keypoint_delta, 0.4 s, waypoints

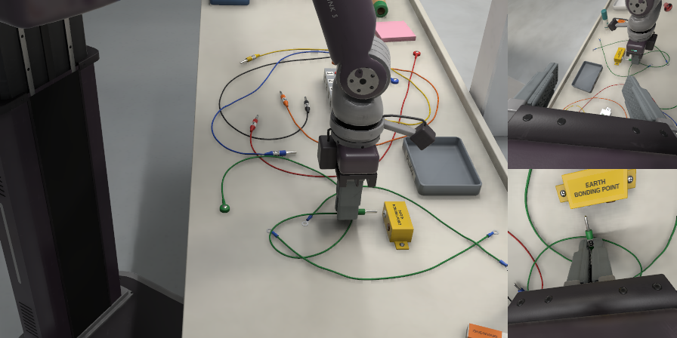R 150 638 763, 2 100 0, 4 0 -100, 8. L 148 391 989, 53 50 -69, -84 43 -34, 94. Camera 1524, 2 60 80, 100 -3 0

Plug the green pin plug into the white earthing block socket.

R505501498501501492501501507 L500500500500500500500500499
